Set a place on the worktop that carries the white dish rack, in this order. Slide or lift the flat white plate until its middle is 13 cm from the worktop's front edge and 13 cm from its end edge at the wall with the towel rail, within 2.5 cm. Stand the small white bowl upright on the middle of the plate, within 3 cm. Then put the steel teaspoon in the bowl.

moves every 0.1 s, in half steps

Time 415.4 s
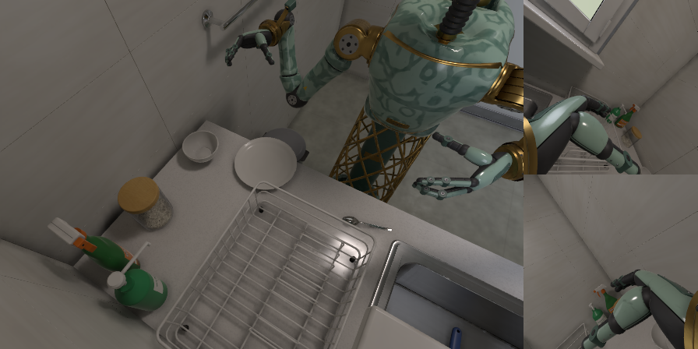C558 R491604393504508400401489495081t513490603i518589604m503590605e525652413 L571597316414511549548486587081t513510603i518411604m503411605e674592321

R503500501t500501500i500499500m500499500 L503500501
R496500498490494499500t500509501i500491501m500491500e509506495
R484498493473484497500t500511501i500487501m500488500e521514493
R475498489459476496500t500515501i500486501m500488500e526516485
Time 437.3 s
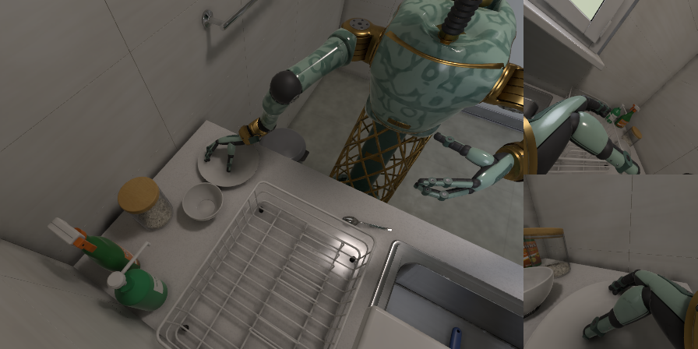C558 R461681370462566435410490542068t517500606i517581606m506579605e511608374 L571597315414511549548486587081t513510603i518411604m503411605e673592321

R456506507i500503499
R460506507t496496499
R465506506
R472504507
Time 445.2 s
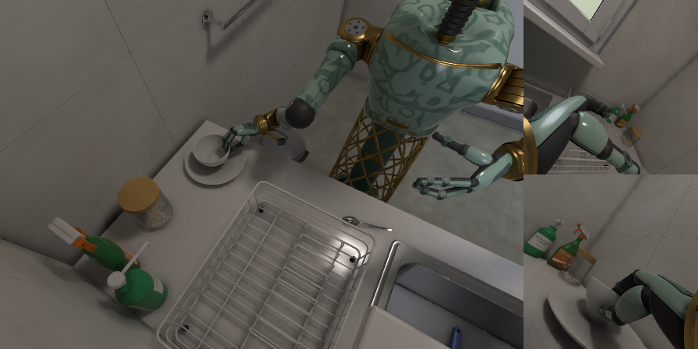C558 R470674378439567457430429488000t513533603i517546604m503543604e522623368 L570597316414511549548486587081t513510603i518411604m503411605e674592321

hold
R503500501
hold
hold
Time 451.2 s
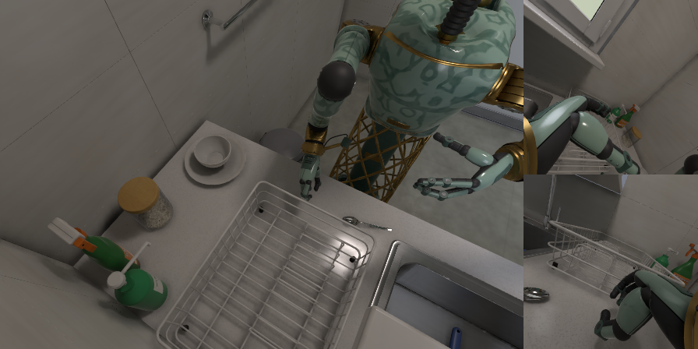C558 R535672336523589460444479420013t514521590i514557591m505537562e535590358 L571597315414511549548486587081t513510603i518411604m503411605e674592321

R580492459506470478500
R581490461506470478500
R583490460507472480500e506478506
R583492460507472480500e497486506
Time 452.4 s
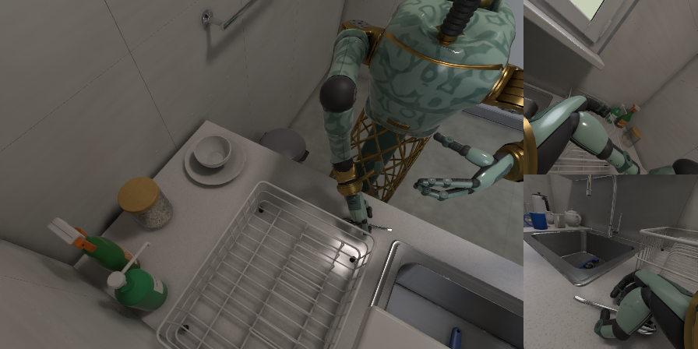C558 R572681319559580487478500402013t515521590i514558591m505537563e537597356 L571597315414511549548486587081t513510603i518411604m503411605e674592321

hold
hold
R499502503
R499506503500498500500
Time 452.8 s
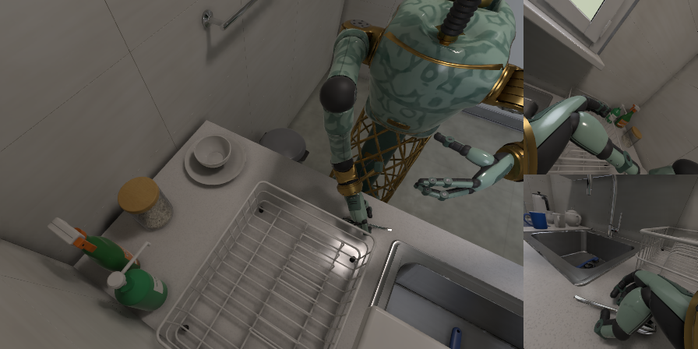C558 R572682319559580487478500402013t515521590i514558591m505537563e537597356 L571597315414511549548486587081t513510603i518411604m503411605e674592321

R498510504
R498510504500498500500
R499510503
R501510502
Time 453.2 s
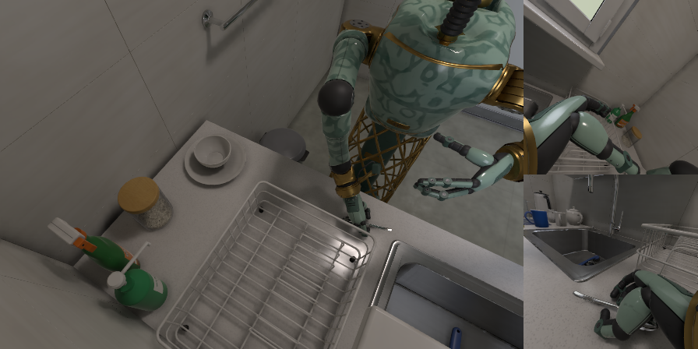C558 R572684319559580488479500402013t515521590i514558591m505537563e536599356 L571597315414511549548486587081t513510603i518411604m503411605e674592321

R501508502
R500508504
Rm500500501
R499498503
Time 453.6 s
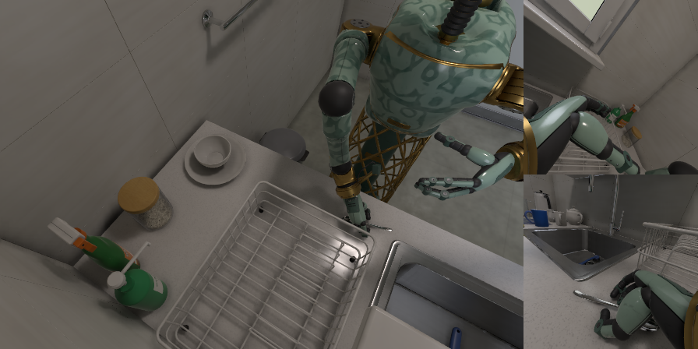C558 R572685319558580488480500402013t515521590i514558591m505536561e536600356 L571597315414511549548486587081t513510603i518411604m503411605e674592321

hold
hold
hold
hold
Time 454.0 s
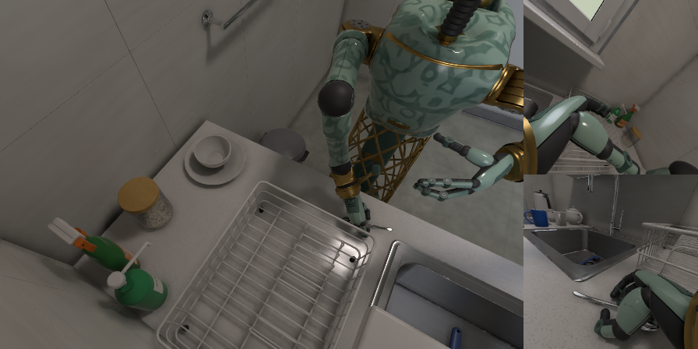C558 R572684319559580488479500402013t515521590i514558591m505536562e536599356 L571597315414511549548486587081t513510603i518411604m503411605e674592321

hold
Rt500505500i500495500
hold
hold
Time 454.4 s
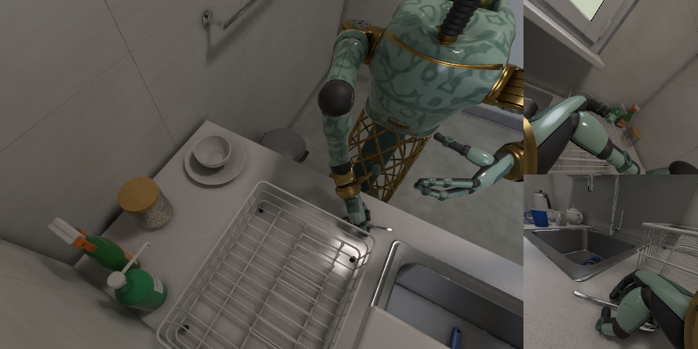C558 R572684319559580488479500402009t515524590i515555592m505536562e536599356 L571597315414511549548486587081t513510603i518411604m503411605e674592321

Ri501495500
R500500504i501495500
Rt500501500i501495500
Rt500502500i500495500
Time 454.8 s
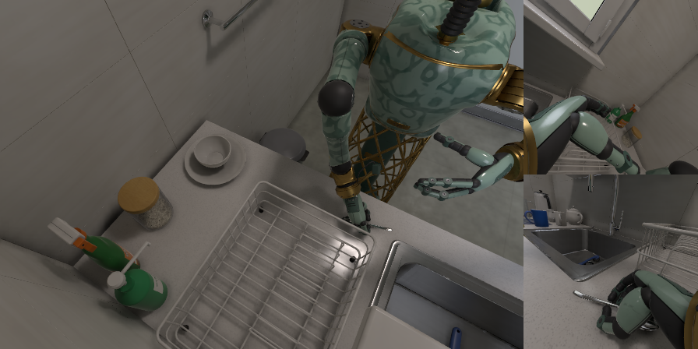C558 R572684319559580488479500402003t515527590i516549592m505536562e536599356 L571597315414511549548486587081t513510603i518411604m503411605e674592321

Rt500503500i500495500
Rt500503500i500495500
Rt500504500i500501500
Rt500504500i500502500
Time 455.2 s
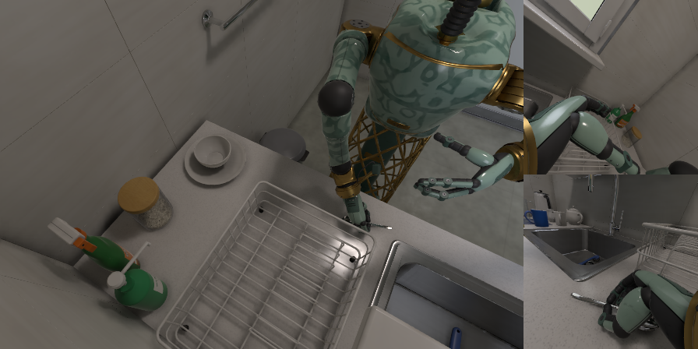C558 R572684319559580488479500402000t515530591i516546592m505536562e536599356 L571597315414511549548486587081t513510603i518411604m503411605e674592321

Rt500504500
Rt500500499i500497499
Rt501502498i501494498m500500498
Rt500502497m500500497
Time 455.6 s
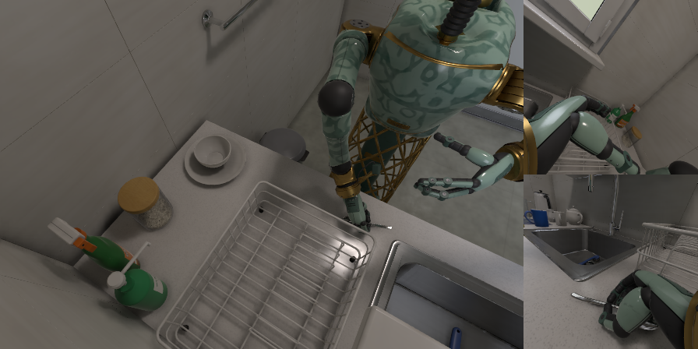C558 R572684319559580488479500402000t515531590i516546592m505536562e536599356 L571597315414511549548486587081t513510603i518411604m503411605e674592321

Ri501496498
Rt500502499i500498499m500500497
Rm500500497
hold
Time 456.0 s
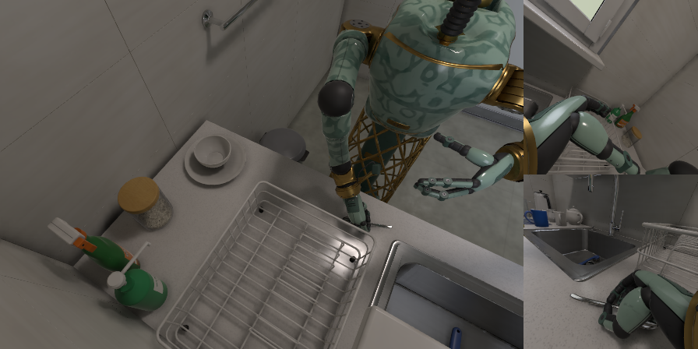C558 R572684319559580488479500402000t515530590i516545592m505537558e536599356 L571597315414511549548486587081t513510603i518411604m503411605e674592321

hold
R499484503
R499466503
R501452502
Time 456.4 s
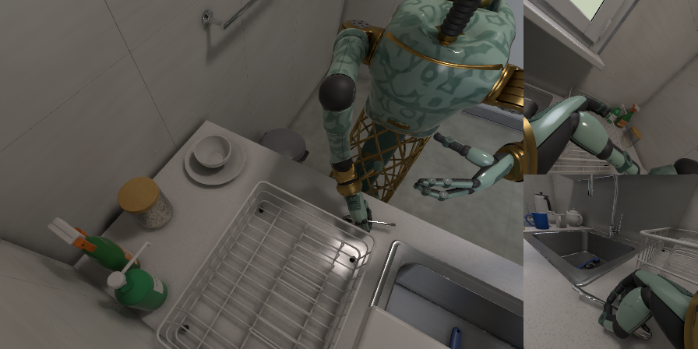C558 R572680319559580488479500402000t515531590i516545592m506537557e536596357 L571597315414511549548486587081t513510603i518411604m503411605e674592321

R502444503
R500442504
R499450503
R499470503
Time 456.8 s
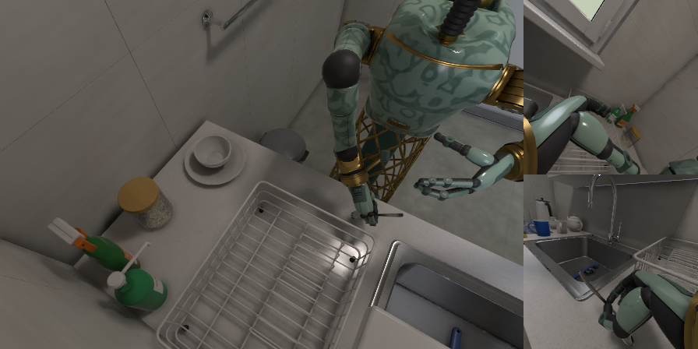C558 R572669319558580488479500402000t515531590i516545592m506537557e536585359 L571597315414511549548486587081t513510603i518411604m503411605e674592321

hold
hold
hold
R471496521500510500500
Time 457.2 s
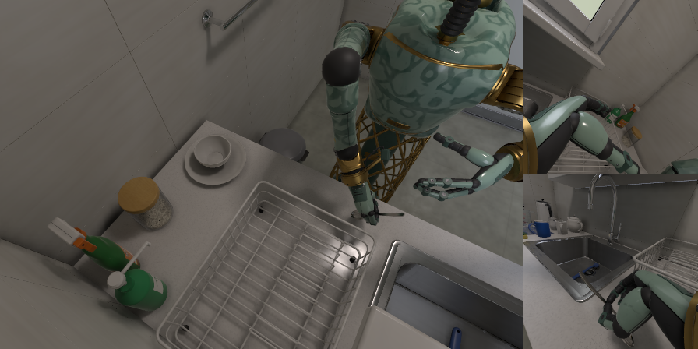C558 R571668320559580487479500402000t515531590i516545592m506537557e536583360 L571597315414511549548486587081t513510603i518411604m503411605e674592321

R439490542500522500500
R421486554501528502500i500497498
R412486559501530502500t500503499m500500499
R407486560501532502500i501496498e457480538
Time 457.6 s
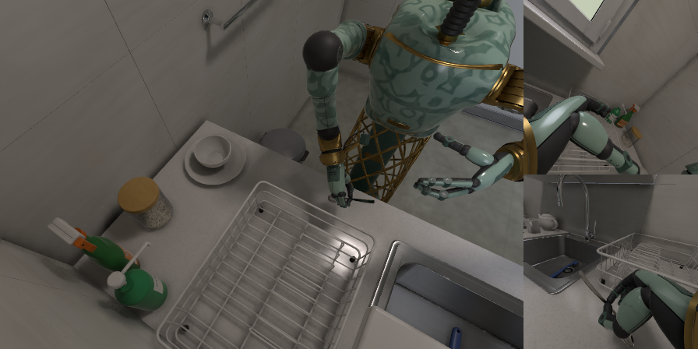C558 R553665331554581475458500409000t515531590i516545592m506537557e527579366 L571597316414511550548486587081t513510603i518411604m503411605e674592321

R407486560504532502500t501504499m500500498
R407488560504534502500t501505498i501495497m500500498
R408488557503534501500m500500498
R405486556504532502500m500501498
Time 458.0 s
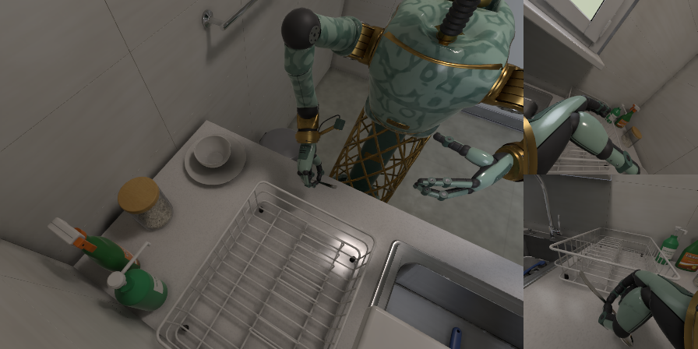C558 R532662342546582465437502422000t515531590i516545592m506537555e518575377 L571597315414511549548486587081t513510603i518411604m503411605e674592321

R403486553502532503500
R402488551502534503500
R400486548504534502500
R401486545504532502500e494482545
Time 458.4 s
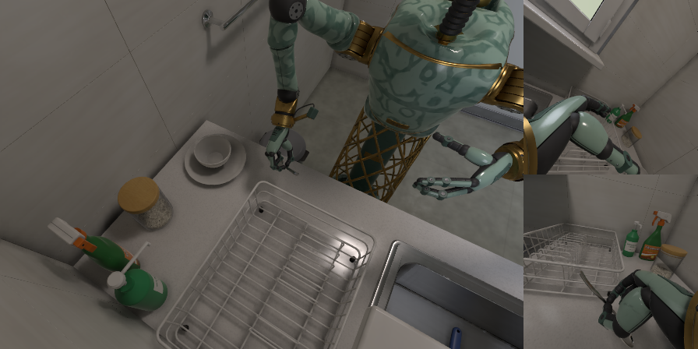C558 R513659351536583457422502438000t515531590i516545592m506538553e512571391 L571597316414511550548486587081t513510603i518411604m503411605e674592321

R400486543502532503500
R398486540502534503500
R397486538502534503500
R397484538504532502500
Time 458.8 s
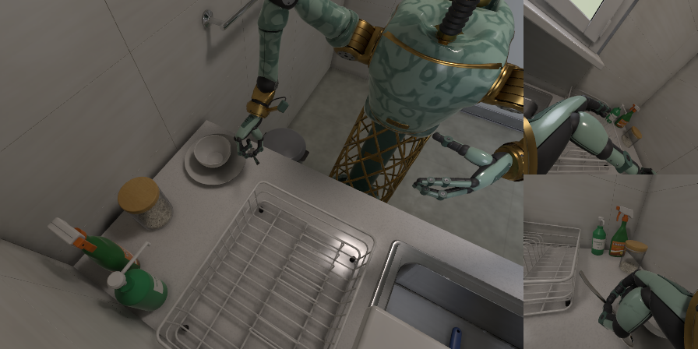C558 R488656360522584450408502461000t515531590i516545592m506538553e511569401 L571597316414511549548486587081t513510603i518411604m503411605e674592321

R396484536504532502500
R397484533502534503500
R400490531502534503500
R412518527502530503500
